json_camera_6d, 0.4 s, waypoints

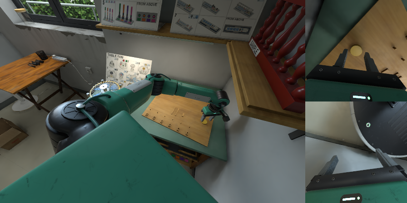R 118 977 520, -1 65 76, -8 -75 65, 110. L 369 123 747, -1 66 75, -99 8 -7, 48. Base. Head 46 49. Camera 1470, 0 -66 -75
{"right": {"position": [0.118, 0.977, 0.520], "rotation": [-0.997, 0.056, -0.059, -0.081, -0.755, 0.651], "gripper": 0.110}, "left": {"position": [0.369, 0.123, 0.747], "rotation": [0.105, 0.745, -0.658, -0.994, 0.075, -0.074], "gripper": 0.048}, "base": [0.000, 0.000, 0.000], "head": [0.800, 0.848]}

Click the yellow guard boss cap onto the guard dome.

{"right": {"position": [0.118, 0.977, 0.520], "rotation": [-0.997, 0.057, -0.058, -0.081, -0.754, 0.651], "gripper": 0.110}, "left": {"position": [0.367, 0.139, 0.767], "rotation": [0.105, 0.745, -0.659, -0.994, 0.076, -0.074], "gripper": 0.048}, "base": [0.000, 0.000, 0.000], "head": [0.799, 0.849]}
